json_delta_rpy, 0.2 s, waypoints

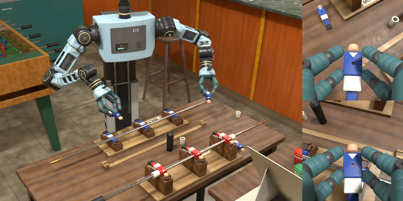R 487 -185 1038, 58 40 -71, 57 -82 0, 21, tips 19 -19 131, 19 19 131, -19 19 131, -19 -20 131. L 439 328 1022, 64 -19 -74, -29 -96 0, 22, tips 19 19 131, 19 -19 131, -19 -19 131, -19 20 131. Base. Camera 1984 -539 1922, -83 30 -48, 34 94 0

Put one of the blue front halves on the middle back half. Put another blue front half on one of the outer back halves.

{"right": {"position": {"x": 0.5, "y": -0.1, "z": 0.4}, "grip": 0.20, "thumb": {"thumb_x": 0.0, "thumb_y": -0.2, "thumb_z": 0.1}, "index": {"index_x": 0.0, "index_y": 0.3, "index_z": 0.1}, "middle": {"middle_x": 0.0, "middle_y": -17.0, "middle_z": -6.0}, "ring": {"ring_x": 0.0, "ring_y": 17.0, "ring_z": -6.0}}, "left": {"position": {"x": 21.6, "y": -28.9, "z": 0.0}, "rotation": {"roll": -0.5, "pitch": -0.9, "yaw": 4.2}, "grip": 0.20, "thumb": {"thumb_x": 0.0, "thumb_y": 0.2, "thumb_z": 0.0}, "index": {"index_x": 0.0, "index_y": -0.5, "index_z": 0.4}, "middle": {"middle_x": 0.0, "middle_y": 15.8, "middle_z": -5.2}, "ring": {"ring_x": 0.0, "ring_y": -16.1, "ring_z": -5.3}}, "base": {"forward": 0.0, "left": -0.3, "turn_left": 0.0}}
